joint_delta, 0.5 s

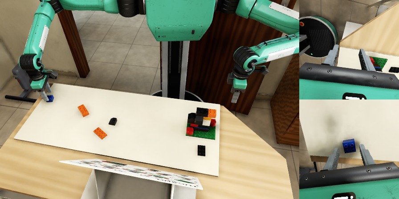R joints 82 99 -101 97 -91 70 -96, 379 -681 50, 1 0 -100, 100 8 1, 52. L joints 74 56 -82 125 79 -91 -32, 459 235 111, 1 0 -100, 98 -18 1, 52. Torso joints 661. Base. Camera 1188 -89 877, -68 -5 -73, -3 100 -5

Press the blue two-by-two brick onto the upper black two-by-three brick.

R494495494498499488503500 B500500500
